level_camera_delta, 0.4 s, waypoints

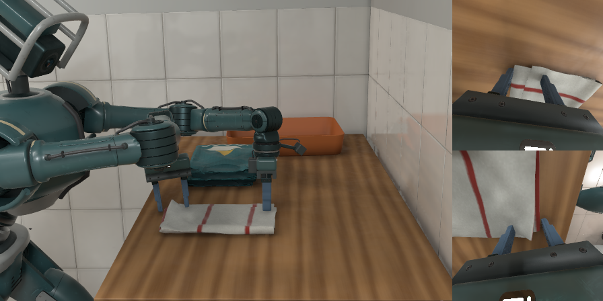R -150 544 1459, 9 100 1, -99 9 -14, 56. L 85 546 1455, -1 100 -8, -7 -8 -99, 57. Base. Camera 564, -1 27 96, 100 3 0

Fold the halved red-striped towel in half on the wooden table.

R500501500 L499502502499500501497 B500500500
